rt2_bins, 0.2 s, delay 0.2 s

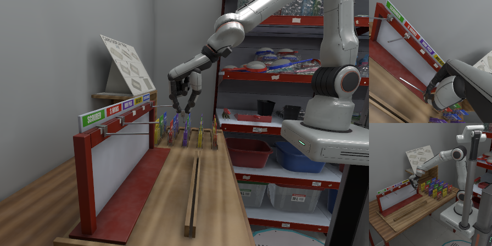R 614 112 235, 2 -17 -99, 100 5 1, 1, tips 21 50 176, 23 80 178, 9 64 90, -14 60 80, -31 60 73. Base. Camera 540 823 356, 9 -97 -24, -99 -10 4

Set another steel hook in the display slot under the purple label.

0 137 137 133 130 130 153 255 128 128 128 128 128 128 128 128 128 128 128 128 128 128 128 128 128 128
